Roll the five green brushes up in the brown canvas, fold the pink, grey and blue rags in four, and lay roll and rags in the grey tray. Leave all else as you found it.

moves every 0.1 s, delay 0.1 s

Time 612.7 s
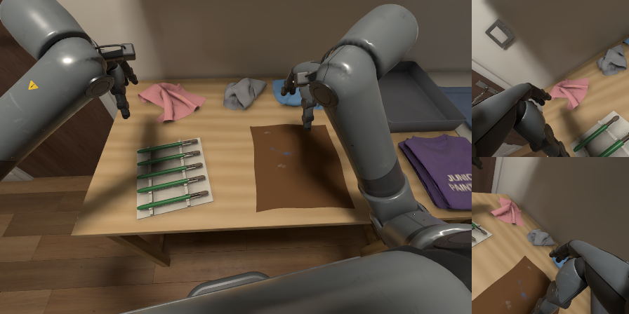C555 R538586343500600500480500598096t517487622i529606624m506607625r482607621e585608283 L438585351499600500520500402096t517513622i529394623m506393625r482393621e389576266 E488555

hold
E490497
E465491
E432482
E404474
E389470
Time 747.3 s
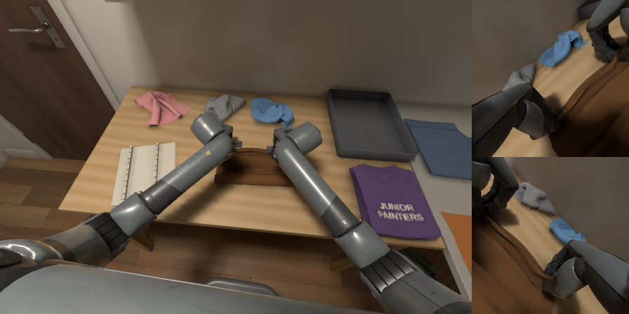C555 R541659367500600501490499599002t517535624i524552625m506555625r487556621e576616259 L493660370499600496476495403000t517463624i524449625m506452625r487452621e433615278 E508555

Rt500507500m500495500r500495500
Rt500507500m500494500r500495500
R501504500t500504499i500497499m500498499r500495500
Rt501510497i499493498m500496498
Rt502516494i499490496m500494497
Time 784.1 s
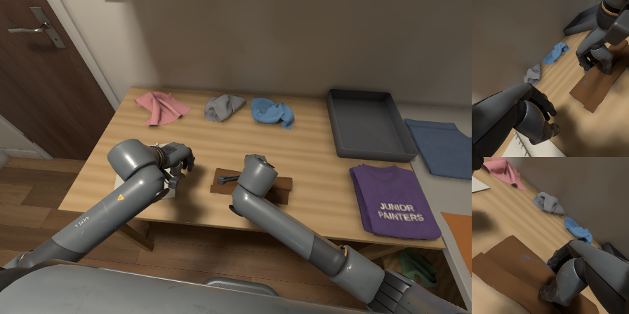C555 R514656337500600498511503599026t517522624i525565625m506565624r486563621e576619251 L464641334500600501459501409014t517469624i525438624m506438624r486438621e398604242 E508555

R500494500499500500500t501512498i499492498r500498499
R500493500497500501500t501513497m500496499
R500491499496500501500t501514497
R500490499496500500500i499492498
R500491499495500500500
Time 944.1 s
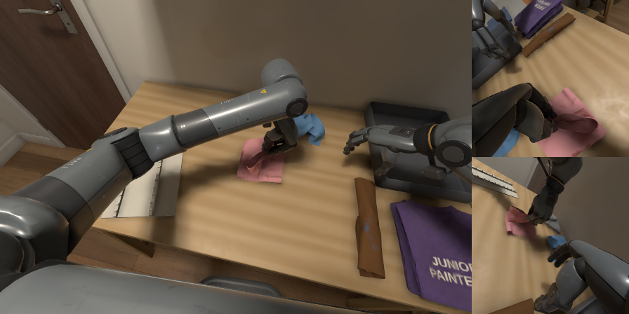C555 R587618328498600502441497581072t517503624i528591625m506591625r483591621e628573222 L528630345453588509414452518000t516463623i524448624m506447625r487452621e451586311 E508555

R507499498500505499500 L513513498501500505500
R506500497500505500500 L512513497501500504500
R504500498 L508507498501500502500
L502502499
hold
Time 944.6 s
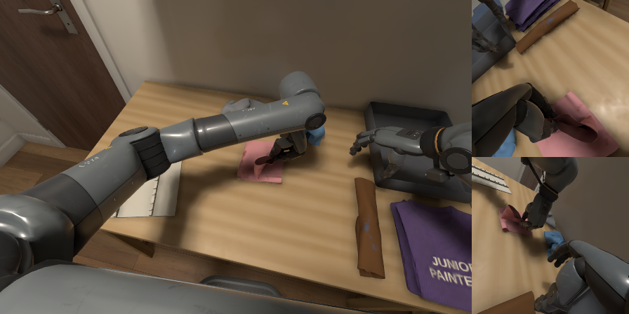C555 R589618327498600503447497585072t517503624i528591625m506591625r483591621e627572220 L532634344448585510417447517000t516463623i524448624m506447625r487452621e458586311 E508555

hold
hold
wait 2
L502501500501498503500
L504502499501496507500
L505503499501495508500e514489504
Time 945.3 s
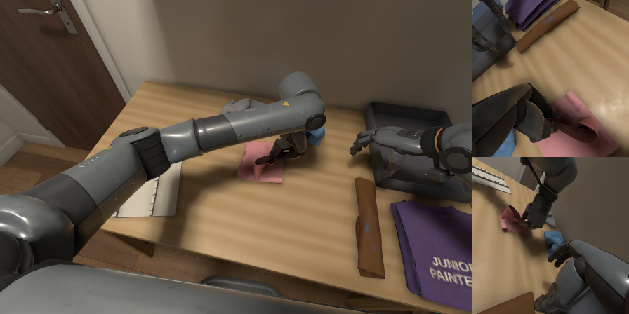C555 R589618327498600502447497584072t517503624i528591625m506591625r483591621e628572220 L533635344445583510418444515000t516463623i524448624m506447625r487452621e461585311 E508555

R500500500e501496501 L505503499501495507500e513486505
L503503499501495507500e514489503
L503503499501495507500
L504504499501495508500
L505505499501495508500
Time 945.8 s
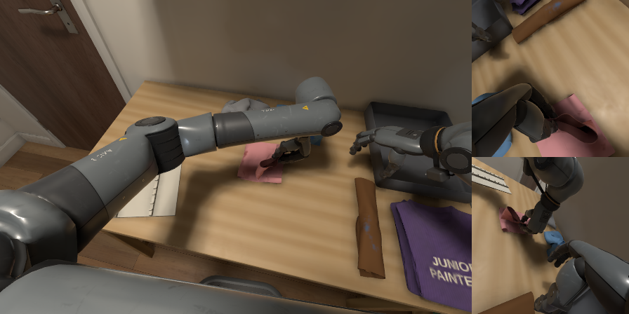C555 R589617327498600503447497584072t517503624i528591625m506591625r483591621e628571220 L534636343433574505426433506000t516463623i524448624m506447625r487452621e469580312 E508555

L504506498500496508500
L503505499500496507500
hold
L500501500
L500500499501500500500
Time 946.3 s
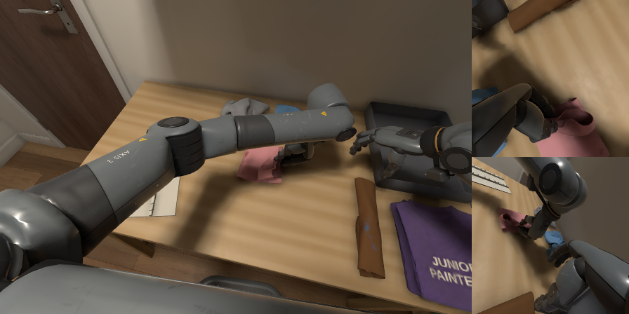C555 R589618327498600502447497584072t517503624i528591625m506591625r483591621e628571220 L536638343425566500434425501000t516463623i524448624m506447625r487452621e476578310 E508555

hold
L500500500
hold
hold
L500499500
L501498500t501491497i500504498m500502498r500498500
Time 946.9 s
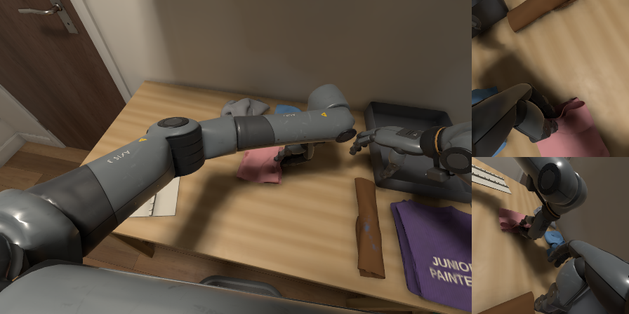C555 R589618327498600502447497584072t517503624i528591625m506591625r483591621e628571220 L536638343425566501434425501000t516463623i524448624m506447625r487452621e476578309 E508555

L502497499t501498499i500497500m500497499r499493500
L502497499t501504501i501491501m500491500r499488500
L502498499t500507501i501490500m500491500r499485501
L503499499t500507501i501492500r499491500
L508497499
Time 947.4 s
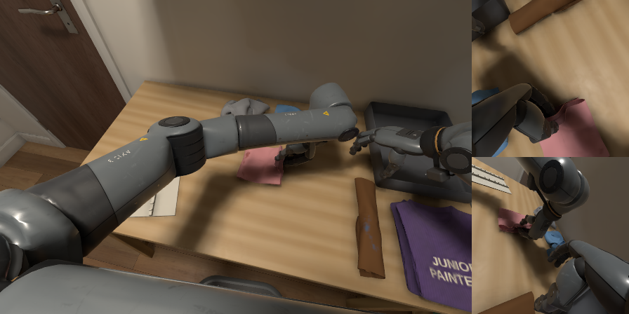C555 R589618327498600502447497584072t517503624i528591625m506591625r483591621e628571220 L537637342425566501434425501012t517467623i525439624m506438624r486439622e477578309 E508555

L512495498t500501500i500499500e513490499
L514492498499500499500e511485500
L513487499500500496500e504488503
L508479502500498490500
L500474504500497487500
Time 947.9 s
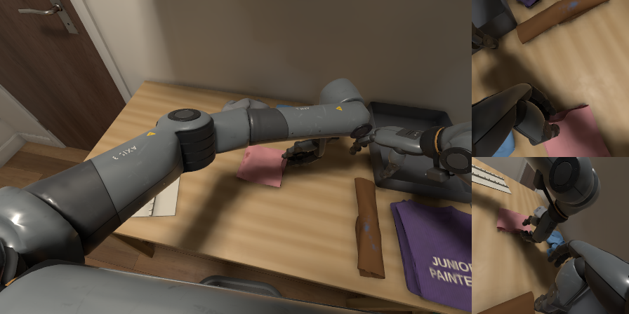C555 R589618327498600503447497584072t517503624i528591625m506591625r483591621e627571220 L543633342428569501431428501017t517470623i525437624m506437624r486437621e479573311 E508555

L497482504500497491500
hold
L500499500
hold
L500500500
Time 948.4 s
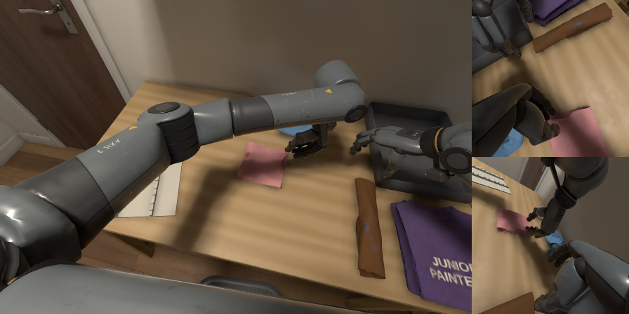C555 R589618327498600503447497584072t517503624i528591625m506591625r483591621e627571220 L543627343435576498424435498017t517470624i525437624m506437624r486437621e474573313 E508555

L498499501500500499500t500503500i500497500m500497500r500496500
L492494505501497495500t500509500i501491500m500491500r499491500
L484489510501493492500t500514500i501486500m500486500r499488500
L480486512501492490500t500517500i502484500m500483500r499484500
L480486512501492490500r499489500
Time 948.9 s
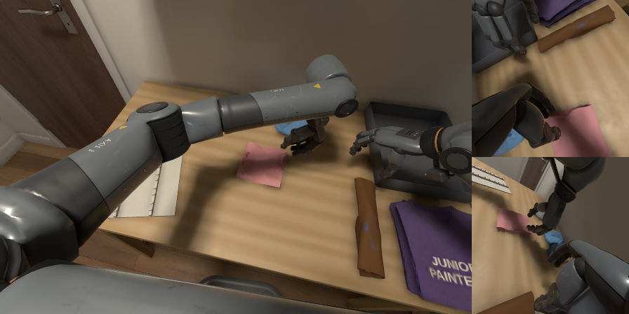C555 R589618327498600503447497584072t517503624i528591625m506591625r483591621e628571220 L539624346442582495419442493038t517480624i526426624m506426624r485427621e463575315 E508555

L480487512501492490500m500494500r499493500
L481487511501492490500
L481487511501492490500
L479487512502492490500
L475491515503490491500
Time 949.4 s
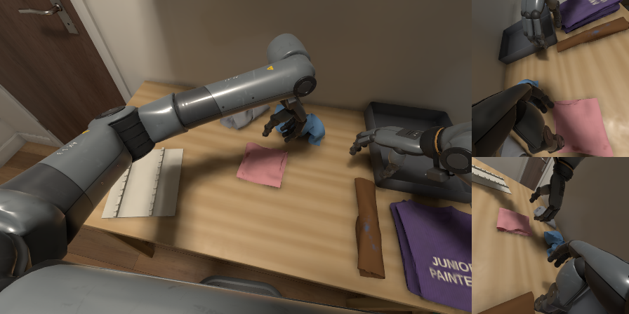C555 R589618327498600503447497584072t517503624i528591625m506591625r483591621e628571220 L529616352461592490411460478056t517490624i527418624m506417624r484417621e445579315 E508555

L470495518503488492500
L468497519504488492500
L468497518504488492500e465505489
L468497518504488492500
L468497518504488492500
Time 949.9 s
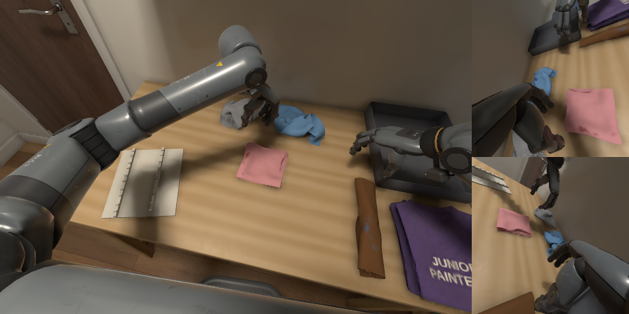C555 R589618327498600502447497584072t517503624i528591625m506591625r483591621e628571220 L513614361479597491413477456056t517490624i527418624m506417624r484417621e427582309 E508555

L467497519504487491500
L468497518504487492500
L469499518504488494500
L469502518504489496500
L469503518504489497500
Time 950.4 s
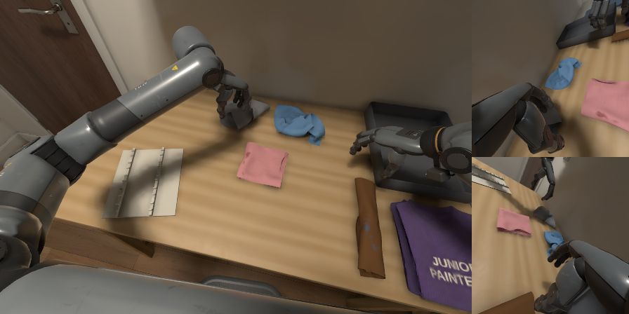C555 R589617327498600503447497584072t517503624i528591625m506591625r483591621e628571220 L496613372495600495424493436056t517490624i527418624m506417624r484417621e414585301 E508555

L468502518503489497500
L469502518503489497500
L471502516503489497500
L482501510502493498500
hold
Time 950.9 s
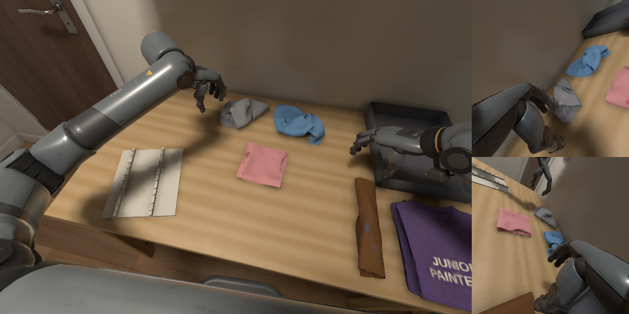C555 R589617327498600503447497584072t517503624i528591625m506591625r483591621e628571220 L480614381501600501438501421056t517490624i527418624m506417624r484417621e408586295 E508555

L500500500
hold
hold
hold
R484502504499507500500
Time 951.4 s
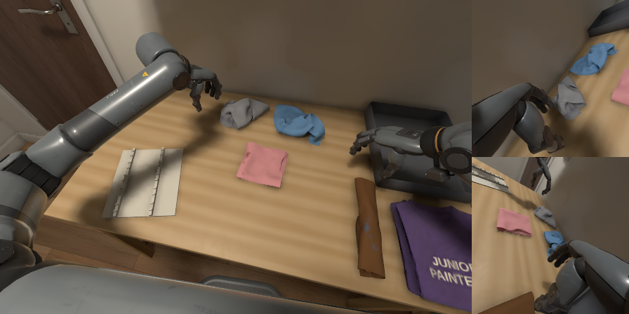C555 R589617327498600503447497584072t517503624i528591625m506591625r483591621e628571220 L480614381501600501439502421056t517490624i527418624m506417624r484417621e408586295 E508555

R468504508499513500500
R462504509500515500500
R461504509501515500500
R461505509501515500500
R463505509501515501500
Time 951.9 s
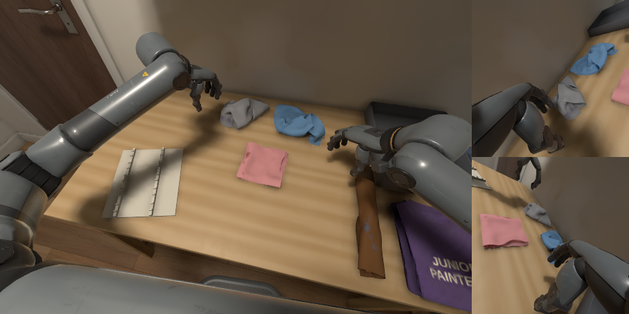C555 R570620332499600502472498596072t517503624i528591625m506591625r483591621e624583231 L480614381501600501439502421056t517490624i527418624m506417624r484417621e408586295 E508555

R463504509501515501500
R463504509500515500500
R464506508500514500500
R467508507500513500500
R468509507500513500500
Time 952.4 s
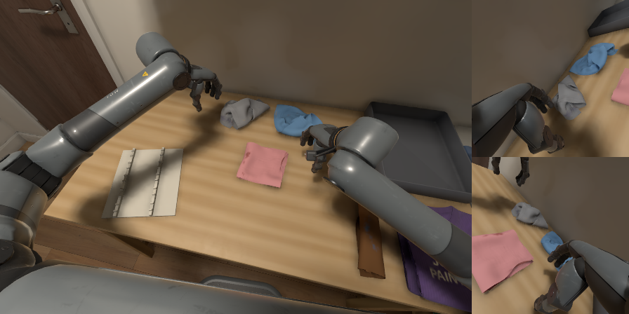C555 R551623337500600502499498600072t517503624i528591625m506591625r483591621e611598246 L480614381501600501439502421056t517490624i527418624m506417624r484417621e408586295 E508555

R468509507501512500500
R468509507501512500500
R468509507500512500500
R468509507500512500500
R470509507500511500500e471507521
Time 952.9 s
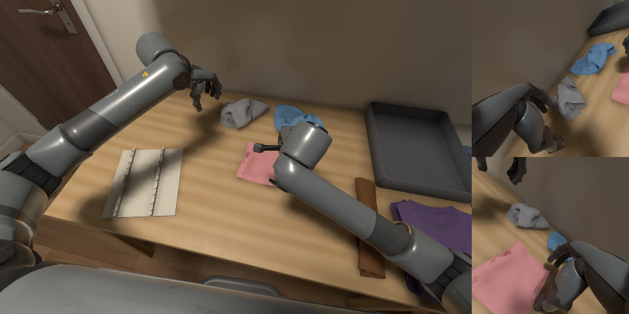C555 R533628341500600503523497597072t517503624i528591625m506591625r483591621e594607259 L480614381501600501439502421056t517490624i527418624m506417624r484417621e408586295 E508555

R479509505500508500500
R488509503500505500500
R492508501500503501500
R493508501500502501500
R493508501500502500500
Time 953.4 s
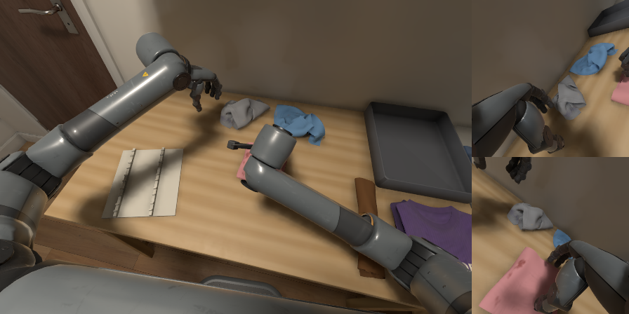C555 R525633343500600502533498594072t517503624i528591625m506591625r483591621e586609264 L480614381501600501439502421056t517490624i527418624m506417624r484417621e407586295 E508555

R493508502500503500500
R495507501
R499507500
R500506500
R501505500
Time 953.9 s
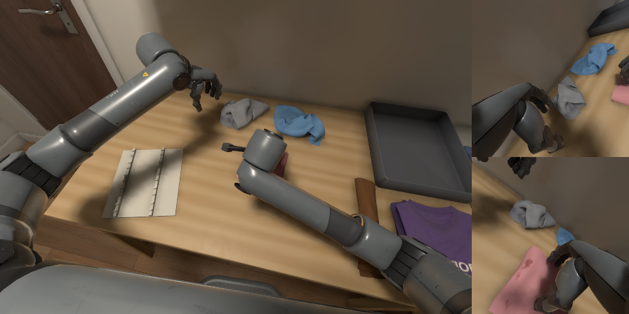C555 R523637343500600502536498593072t517503624i528591625m506591625r483591621e584610264 L480614381501600501439502421056t517490624i527418624m506417624r484417621e407586295 E508555

R500503500
hold
R500500500
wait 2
R500501499
R500502499
R500502500
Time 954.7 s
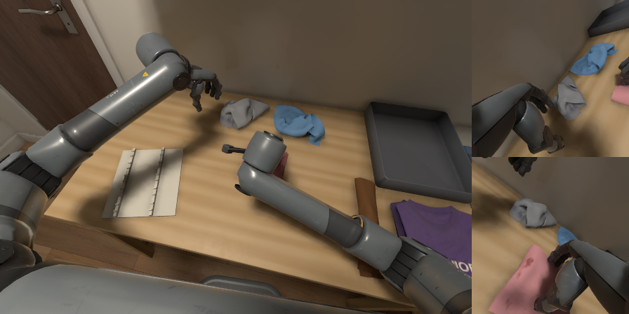C555 R523638343500600502536498593072t517503624i528591625m506591625r483591621e584611263 L480614381501600501439502421056t517490624i527418624m506417624r484417621e408586295 E508555

hold
hold
hold
R500501500
hold
R500501500
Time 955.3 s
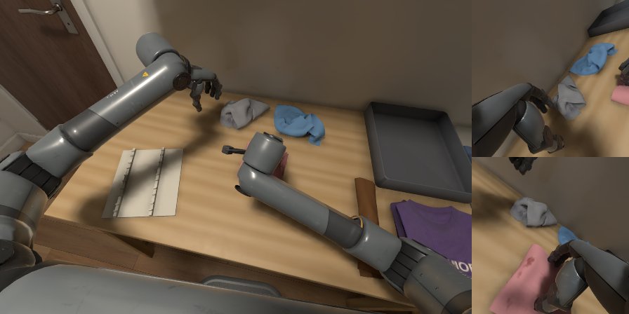C555 R523639343500600502536498593072t517503624i528591625m506591625r483591621e584611263 L480614381501600501439502421056t517490624i527418624m506417624r484417621e408586295 E508555

hold
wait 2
R500501499
R500502499
R500502500
hold
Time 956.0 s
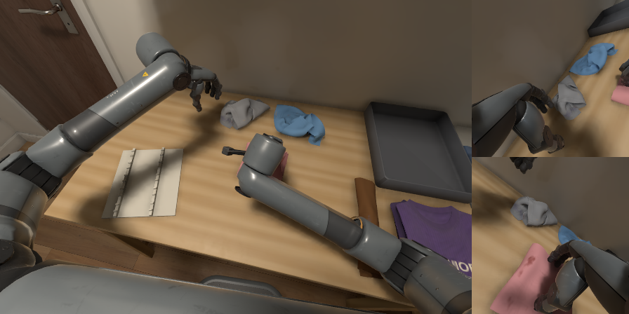C555 R523640343500600502536498593072t517503624i528591625m506591625r483591621e584611263 L480614381501600501439502421056t517490624i527418624m506417624r484417621e408586295 E508555

hold
hold
R500501500
R500502500
hold
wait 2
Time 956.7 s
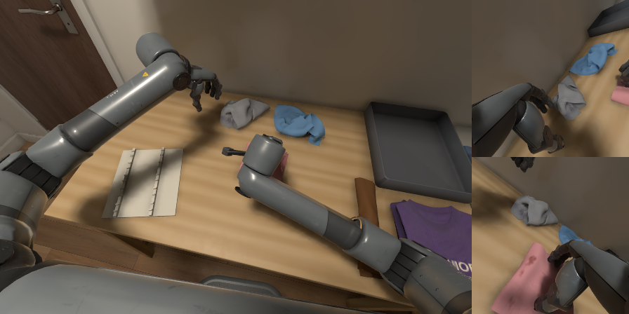C555 R523641343500600502536498593072t517503624i528591625m506591625r483591621e584611263 L480614381501600501439502421056t517490624i527418624m506417624r484417621e408586295 E508555

R500501500
R500502500
hold
hold
R500502499
hold
R500502500m500499500
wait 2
R504502496500496499500
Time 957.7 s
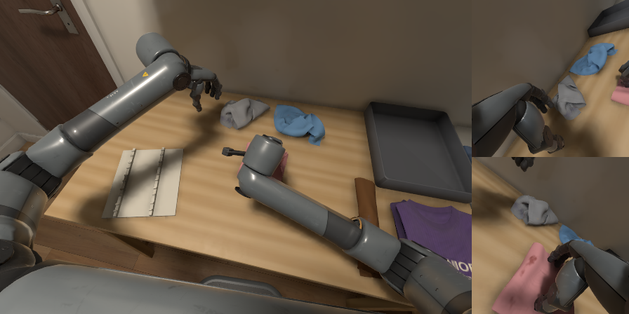C555 R523641343500600502536498593072t516503624i528591625m506591625r483591621e584611263 L480614381501600501439502421056t517490624i527418624m506417624r484417621e408586295 E508555

R508502492500491499500
R510502490500489500500
R511502490500490500500m500500499
R511503491500490500500e522493489
R510503491500489500500
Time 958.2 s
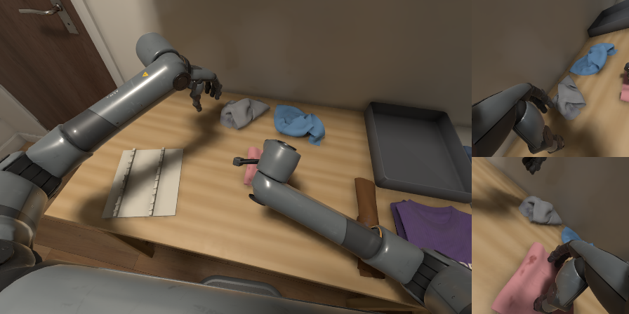C555 R528641339500600502519498598072t517503624i528591625m506591624r483591621e594609258 L480614381501600501439502421056t517490624i527418624m506417624r484417621e408586295 E508555

R510502490500489500500
R510502490501490499500
R510503491501490499500m500500501
R510503491500489500500
R511503490500489500500
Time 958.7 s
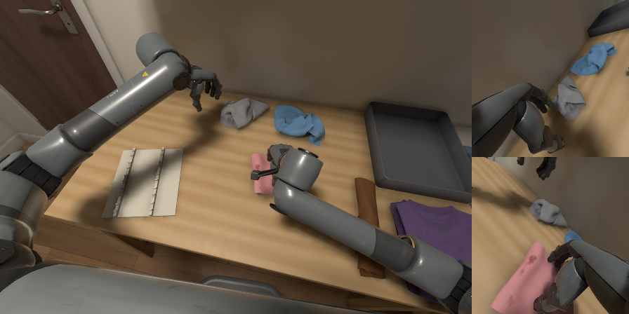C555 R533641334499600502499498600072t518503624i528591625m506591625r483591621e604604251 L480614381501600501439502421056t517490624i527418624m506417624r484417621e408586296 E508555

R510503491500490500500
R506502494t498499499
hold
hold
R501502500
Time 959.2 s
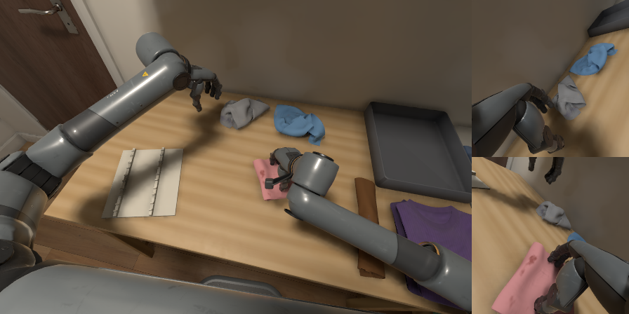C555 R535641332499600502490498599073t516502623i528591625m506591625r483591621e608601248 L480614381501600501439502421056t517490624i527418624m506417624r484417621e408586295 E508555

R502502499500498499500
R506502495500494499500
R510502491500490500500t500500501
R511502489500488500500
R512502489500488500500t500500501
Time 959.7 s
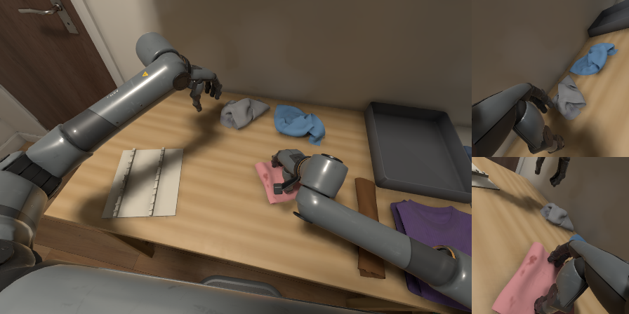C555 R538641329499600502477498597072t517502624i528591625m506591625r483591621e613597245 L480614381501600501439502421056t517490624i527418624m506417624r484417621e408586295 E508555

R512502489500488500500
R512503489500488500500m500499499
R512503489500488500500
R512503489500488500500
R512502490500488500500m500500501
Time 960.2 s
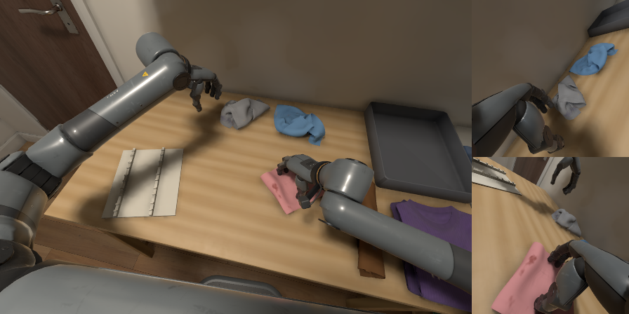C555 R544641323499600502456498590071t517503624i528591625m506590624r483591621e622586239 L480614381501600501439502421056t517490624i527418624m506417624r484417621e408586295 E508555

R512502490501488500500
R512503489501488500500
R512503489500487500500
R512503489500487501500t499498499
R513503489500488501500
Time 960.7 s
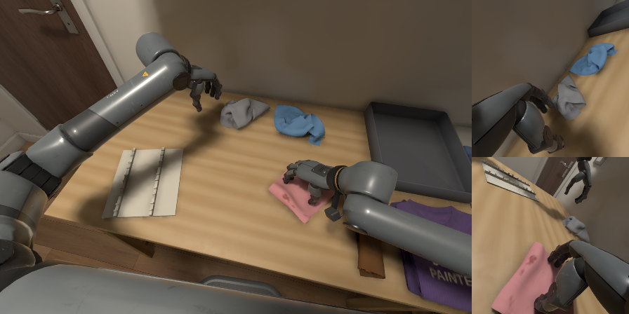C555 R550641317498600502437497577071t517503624i528591625m506591625r483591621e628572236 L480614381501600501439502421056t517490624i527418624m506417624r484417621e408586296 E508555

R512503489500488500500
R512503489500488500500
R512502490500488500500t500498500m500500499
R512502490500488500500
R512502490500488500500
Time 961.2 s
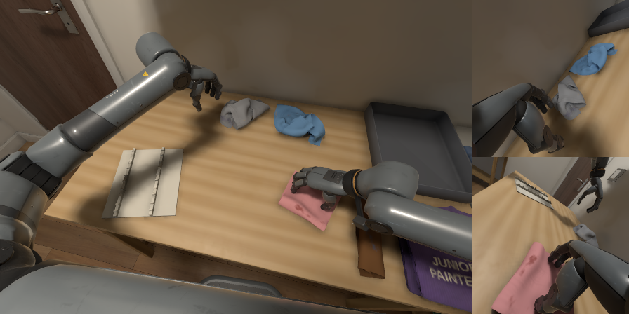C555 R555641312498600502421497561072t516503623i528591625m506591624r483591621e631558236 L480614381501600501439502421056t517490624i527418624m506417624r484417621e408586295 E508555

R512502489500488500500
R512503489500488500500
R513503490500488500500t501498500
R513503490500488500500
R511503490500489500500
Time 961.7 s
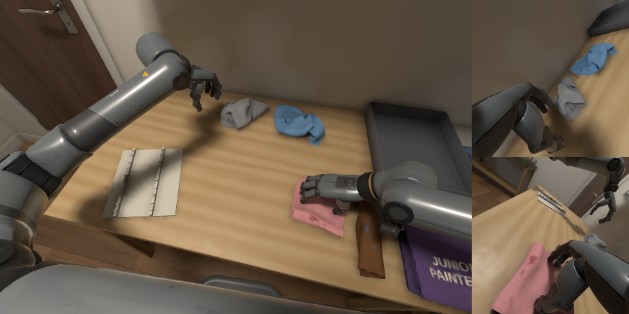C555 R561641306498600501409497542072t517503623i528591625m506591624r483591621e631549236 L480614381501600501439502421056t517490624i527418624m506417624r484417621e408586295 E508555

R508502493499493500500
hold
R501502499500499501500m500500501
hold
Ri500500501
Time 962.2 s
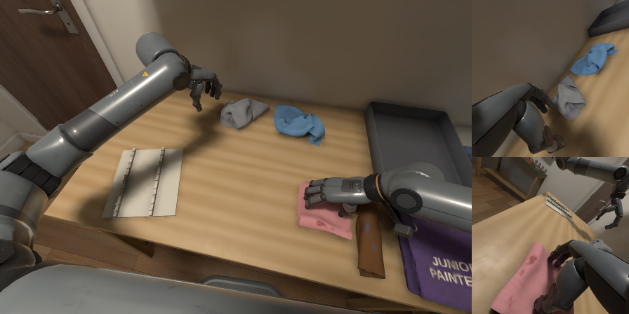C555 R563641304497600501407497536072t517502623i528591625m506591625r483591621e631548235 L480614381501600501439502421056t517490624i527418624m506417624r484417621e408586295 E508555

hold
R500498500
R500493500t500499501m500501500
R500490500
R500487501t500501500i500500499
R501482506500502500500t500502500
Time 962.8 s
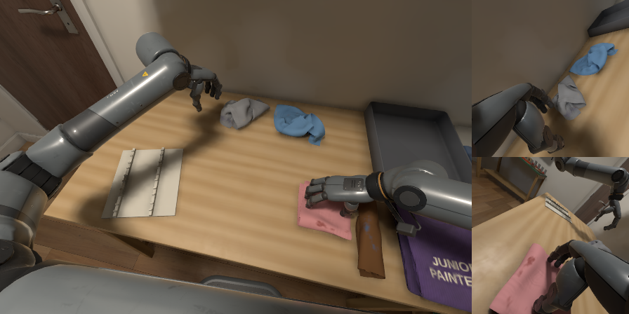C555 R563638304497600501407497535074t517501624i528591625m506591625r483591621e631545234 L480614381501600501439502421056t517490624i527418624m506417624r484417621e407586295 E508555

R502478510500503500500
R502476513500503500500
R502476514500503500500
R502475514500503500500
R501475514500503500500
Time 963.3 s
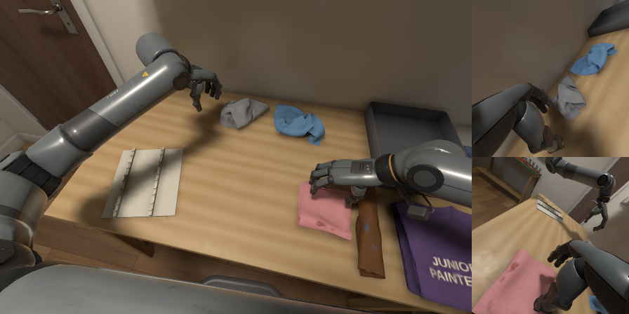C555 R564625310497600501409497540072t517502624i528591625m506591625r483591621e630539234 L480614381501600501439502421056t517490624i527418624m506417624r484417621e407586295 E508555

R501476520500505500500
R501477526500508500500
R501478528500509501500
R501480527500509501500
R501487516
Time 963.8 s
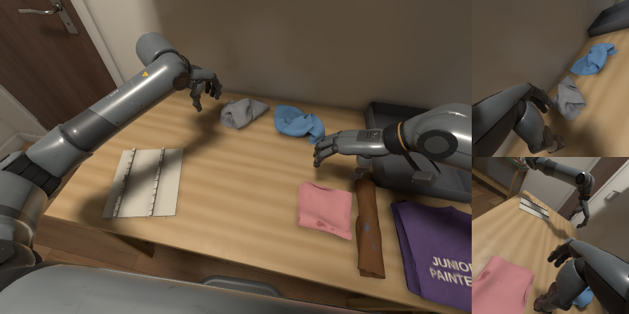C555 R565612323497600501414497552072t517502624i528591625m506591625r483591621e630540238 L480614381501600501439502421056t517490624i527418624m506417624r484417621e407586295 E508555

R500496505
hold
hold
L502502500503503496500t500496500i500503500m500503500r500503500
L503504500507505493500t500494500i499505500m500505500r500505500
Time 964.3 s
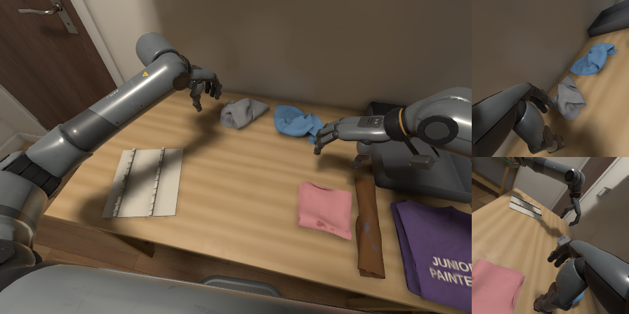C555 R565610326497600501416497554072t517503624i528591625m506592625r483591621e630541239 L480614381502600502438503421056t517490624i527418624m506417624r484417621e407587295 E508555

L502506499508506492500i499505500
L503506499507506492500t500495500i500505500m500505500r500505500
L503506499507506492500t500499500i500501500m500500501
L504506499508506492500t500495499i500503500m500501500
L504506499508506492500t500501500i500500501
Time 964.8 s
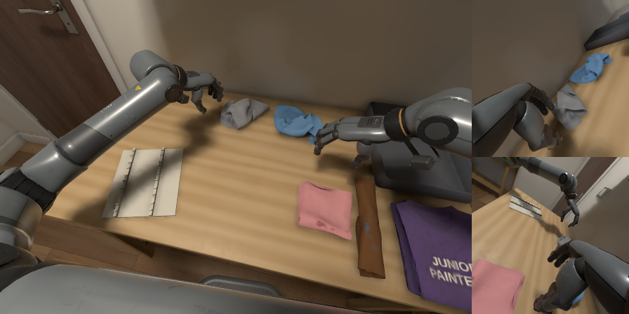C555 R565611326497600501416497554072t517503624i528591625m506592625r483591621e630541239 L483617381518597515431523431044t517483624i526424624m506423625r485424621e404592287 E508555

L503505499507506492500t500495499i500503500m500503499
L503506500507506492500t500500501i500501500m500502500
L504506500507506491500t500497500i500502500m500501500
L504506499507507491500t500502500i500499500
L503506499508507492500t500501500
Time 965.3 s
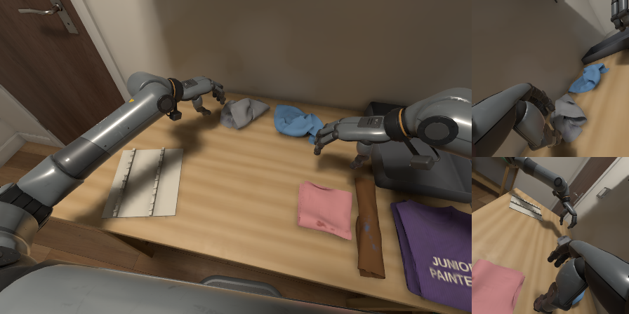C555 R565611326497600501416497554072t517503624i528591625m506592625r483591621e630541239 L485620381536590525429543444038t517480623i526426625m506425624r485425621e403595282 E508555

L503507500507506492500i500499500
L504506500506505492500
L502504500504503496500
L500501500502501499500
hold
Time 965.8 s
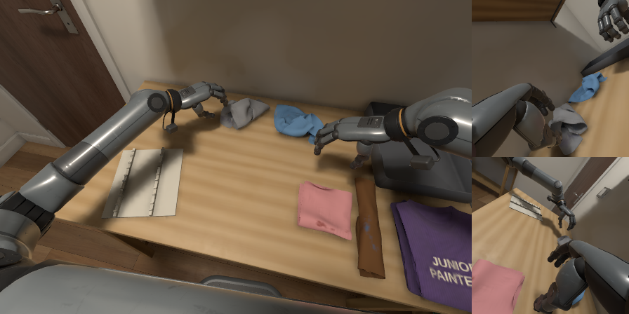C555 R565611326497600501416497554072t517503624i528591625m506592625r483591621e630541239 L487622381548582530431557456040t517481624i526425625m506425624r485425621e404597281 E508555

hold
L500501508500506499500t500497500i500503500m500502500r500503500
L499501515501511497500i500501500m500501500
L500500518502513496500t501493499i500504500m500502500
L500501518502513497500t500499500i500501500m500500501
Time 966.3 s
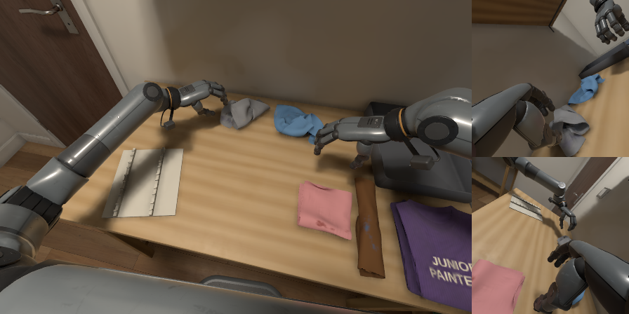C555 R565611326497600501416497554072t517503624i528591625m506592625r483591621e630541239 L487623386554580526428560464036t517479624i526426625m506426624r485427621e410597287 E508555

L500501518501513497500t500496500i500503500m500501500
L501502517501513497500t500502500i500500501m500502500
L505506513501512497500t500502500i500499500
L508511509501511498500i500499500m500501500
L509512508501511498500
